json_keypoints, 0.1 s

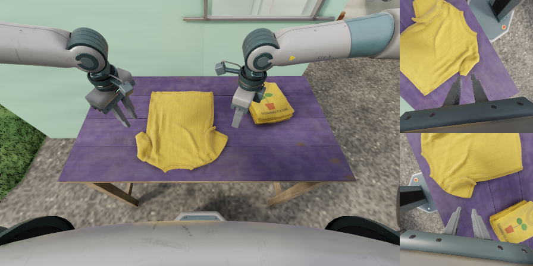R 479 -133 168, 0 0 -100, 90 -44 0, 32. L 477 245 173, 3 2 -100, -90 44 -2, 28. Base. Head 0 58. Camera 125 1 651, 53 0 -85, 0 -100 0
{"right": {"points": [478.9, -132.9, 288.0, 455.5, -121.5, 168.1, 502.2, -144.1, 168.0]}, "left": {"points": [473.9, 243.1, 293.4, 455.5, 255.7, 173.1, 498.5, 234.4, 173.8]}, "base": [0.0, 0.0, 0.000], "head": [0.000, 1.011]}

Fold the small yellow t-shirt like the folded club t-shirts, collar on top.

{"right": {"points": [479.2, -123.4, 280.2, 457.1, -109.4, 160.3, 500.7, -137.5, 160.2]}, "left": {"points": [498.6, 216.0, 293.3, 483.7, 231.4, 172.9, 524.1, 205.5, 174.1]}, "base": [0.0, -0.1, 0.000]}
